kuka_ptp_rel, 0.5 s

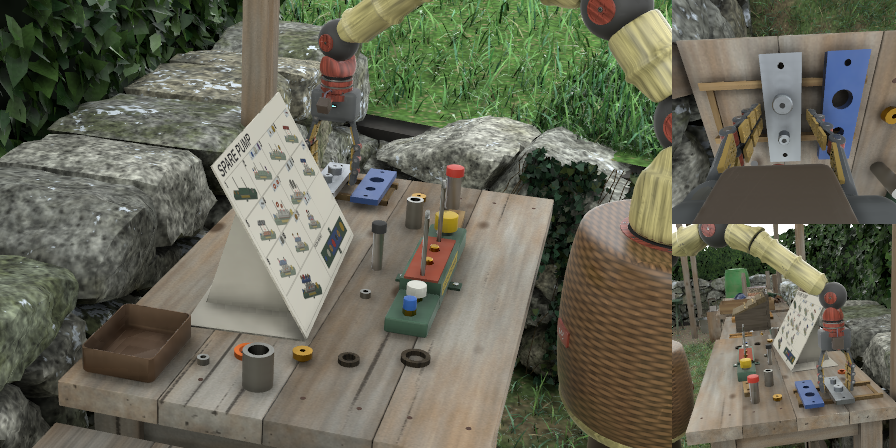R joints 45 46 20 62 0 53 65, 558 -524 35, 0 -1 -100, -94 33 0, 73. Torso joints 229. Base. Camera 751 1636 804, -9 -92 -38, -100 8 5

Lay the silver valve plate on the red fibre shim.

PTP_REL {A1 -0.02, A2 0.28, A3 -0.17, A4 -0.29, A5 0.00, A6 0.34, A7 0.02}
GRIP(33.0)
